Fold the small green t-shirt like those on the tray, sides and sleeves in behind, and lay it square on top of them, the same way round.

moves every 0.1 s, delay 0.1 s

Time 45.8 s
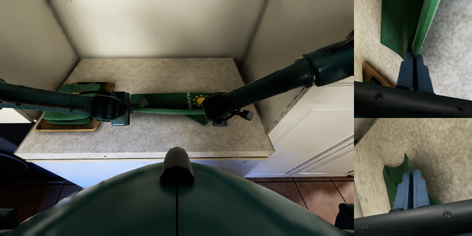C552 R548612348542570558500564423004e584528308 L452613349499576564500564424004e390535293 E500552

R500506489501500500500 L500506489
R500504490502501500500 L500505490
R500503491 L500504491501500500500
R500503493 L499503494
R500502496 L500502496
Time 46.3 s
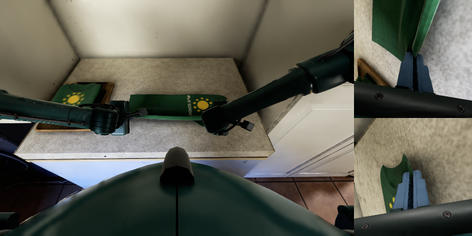C552 R547615343542568560500566425004e583530309 L452616343499575567501567425004e388539292 E500552

R500501498 L500501497
hold
R500500499
L500500500
hold
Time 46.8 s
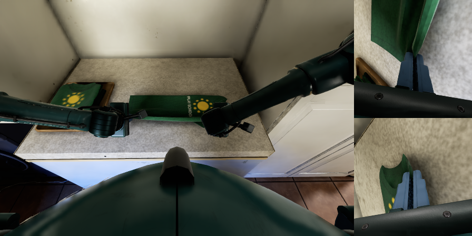C552 R547615342542568560500566425004e583531309 L452616342499575567501567425004e388539291 E500552

hold
R500499499 L500499499
R500499497 L500498497e502498501
R500498495 L500498495e499496500
R501498494 L500499494
R501499494 L500499494
R500500494 L500500494
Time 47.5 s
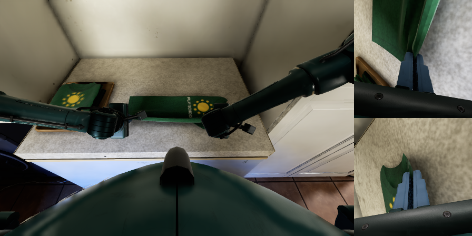C552 R548614340542568560500566425004e584530309 L452616340499575567501567425004e388538291 E500552

R500501494 L500501494
R500501494 L500501494
R500501495 L500501495
R500501496 L499502496
R500501498
